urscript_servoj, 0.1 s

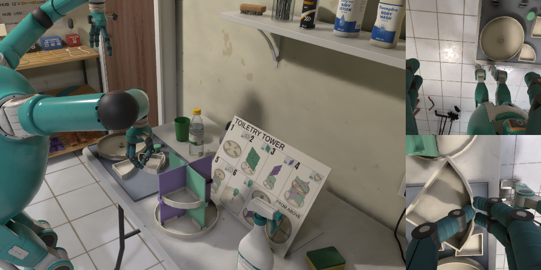R joints 117 94 -100 132 -84 73 62, 373 -290 892, -1 -2 -100, -100 4 1, 0, tips 0 -6 144, 12 6 146, -12 6 146. L joints 127 65 -63 89 -67 115 -30, 473 187 1163, 0 0 -100, 0 -100 0, 126, tips 0 75 145, 12 -74 147, -12 -74 147. Torso joints 420. Base. Camera -109 -1228 1571, 55 69 -48, 79 -61 2
servoj([2.0371, 1.6456, -1.7527, 2.3101, -1.4708, 1.2719, 1.0819]) # right
rq_move(255) # right
set_thumb([0.000, -0.006, 0.144]) # right
set_index([0.012, 0.006, 0.146]) # right
set_middle([-0.012, 0.006, 0.146]) # right
servoj([2.2081, 1.1423, -1.0959, 1.5617, -1.1652, 2.0093, -0.5214]) # left
rq_move(0) # left
set_thumb([0.000, 0.075, 0.145]) # left
set_index([0.012, -0.074, 0.147]) # left
set_middle([-0.012, -0.074, 0.147]) # left
set_torso([0.420])
set_base([0.000, 0.000, 0.0000])

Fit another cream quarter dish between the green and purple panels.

servoj([2.0353, 1.8002, -1.7414, 2.3661, -1.4352, 1.3138, 1.2593]) # right
set_thumb([0.000, 0.023, 0.123]) # right
set_index([0.012, -0.018, 0.132]) # right
set_middle([-0.012, -0.019, 0.132]) # right
servoj([2.2083, 1.1414, -1.0965, 1.5604, -1.1665, 2.0098, -0.5223]) # left
